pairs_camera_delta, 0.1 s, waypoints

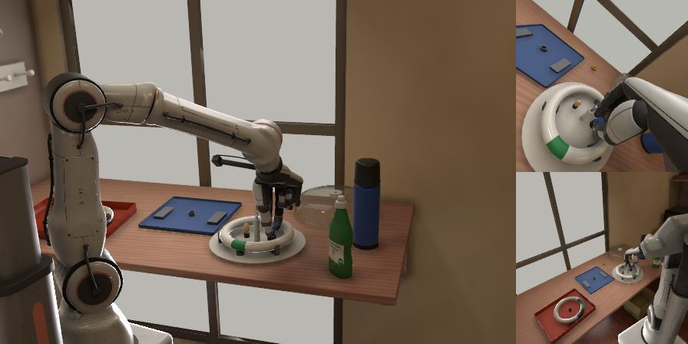R 32 136 1526, 3 95 31, 28 -30 91, 12, tips 22 49 176, 33 82 177, 9 83 178, -14 60 79, -32 59 72. Base. Camera 1433, -3 -95 -31

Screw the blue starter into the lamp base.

position x=+2 y=+0 z=+0 rotation rx=-0.9 ry=-23.0 rz=-7.1 grip=-1 thumb thumb_x=+0 thumb_y=+1 thumb_z=+0 index index_x=+0 index_y=-2 index_z=+0 middle middle_x=+0 middle_y=-1 middle_z=+0 ring ring_x=-1 ring_y=+1 ring_z=+0 little little_x=+2 little_y=-1 little_z=+0 | base forward=+0 left=-1 turn_left=+0.0
